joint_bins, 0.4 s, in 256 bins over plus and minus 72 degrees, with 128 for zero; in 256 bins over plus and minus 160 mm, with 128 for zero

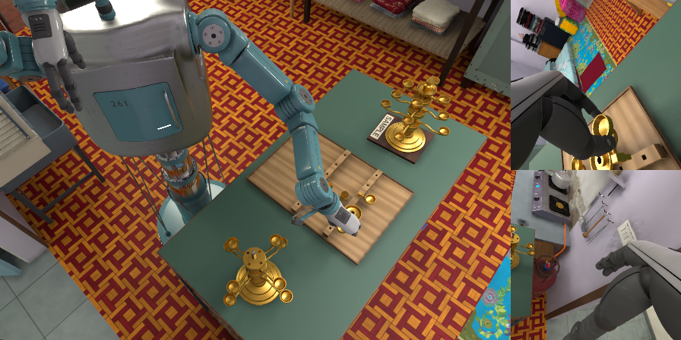R joints 148 20 -80 108 -69 100 -89, 287 -30 1455, 0 0 -100, 100 0 0, 96, tips 15 -12 123, 21 106 124, 4 106 125. L joints 25 42 -19 80 9 -83 51, 462 518 936, -23 14 -96, -66 -75 5, 17, tips 15 -23 124, 15 -66 125, 7 -44 68. Torso joints 446. Base. Camera 865 263 1939, -54 3 -84, 15 99 -7

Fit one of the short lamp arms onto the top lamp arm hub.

128 128 128 128 128 128 128 255 128 128 128 128 128 128 128 128 128 142 130 124 139 139 126 101 4 128 128 128 128 128 128 128 128 125 128 128 128 128
